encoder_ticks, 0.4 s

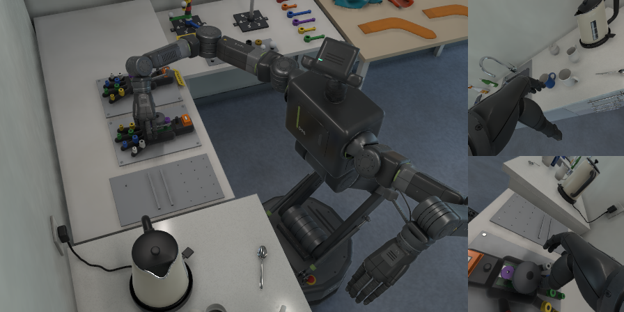R joints 85 71 -71 83 116 -78 -56, 484 -385 954, 0 0 -100, 40 92 0, 64, tips 6 8 124, 24 86 126, 6 86 125, -10 40 66, -22 39 59. L joints 33 105 12 95 105 -91 8, 353 503 1198, 0 0 -100, -100 0 0, 96, tips 15 12 123, 21 -106 124, 4 -106 125, -13 -107 122, -28 -104 102. Torso joints 241. Base. Camera 914 706 2250, -37 -50 -78, -83 55 4
3020,2856,1237,2993,3372,1162,1410,64,6,8,124,24,86,126,6,86,125,-10,40,66,-22,39,59,2420,3244,2179,3125,3244,1017,2134,96,15,12,123,21,-106,124,4,-106,125,-13,-107,122,-28,-104,102,241,0,0,2048

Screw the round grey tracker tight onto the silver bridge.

2996,2935,1250,3037,3399,1156,1378,72,17,0,125,24,86,126,6,87,125,-10,40,66,-21,40,59,2420,3244,2179,3125,3244,1017,2134,96,15,12,123,21,-106,124,4,-106,125,-13,-107,122,-28,-104,102,241,0,0,2048
